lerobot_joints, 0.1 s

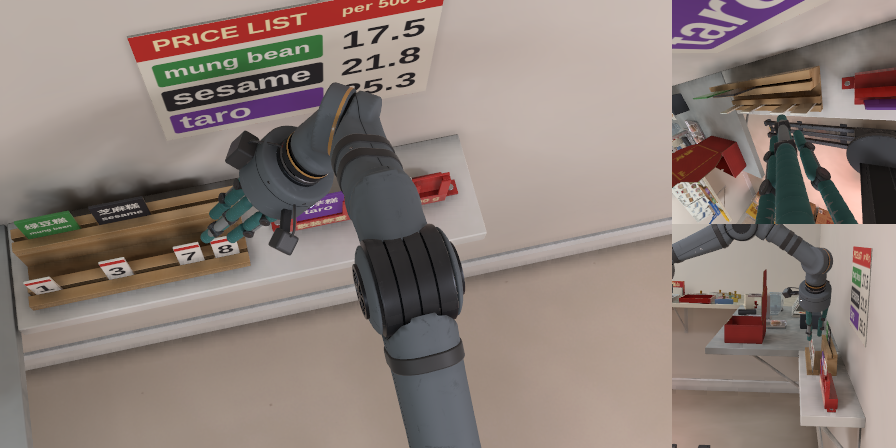R joints -24 28 55 67 20 72 -70, 694 200 136, 7 56 -83, 44 -76 -48, 29. Torso joints 792. Base. Camera 247 193 1300, 33 -11 -94, -31 -95 1
{"j1.pos": -24.4, "j2.pos": 28.0, "j3.pos": 55.4, "j4.pos": 67.4, "j5.pos": 19.6, "j6.pos": 72.4, "j7.pos": -69.6, "grip.pos": 23, "t1.pos": 791.8, "forward.pos": 0.0, "left.pos": 0.0, "turn_left.pos": 0.0}

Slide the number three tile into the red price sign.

{"j1.pos": -27.4, "j2.pos": 25.6, "j3.pos": 56.8, "j4.pos": 65.0, "j5.pos": 20.6, "j6.pos": 69.2, "j7.pos": -63.6, "grip.pos": 23, "t1.pos": 791.8, "forward.pos": 0.0, "left.pos": 0.0, "turn_left.pos": 0.0}
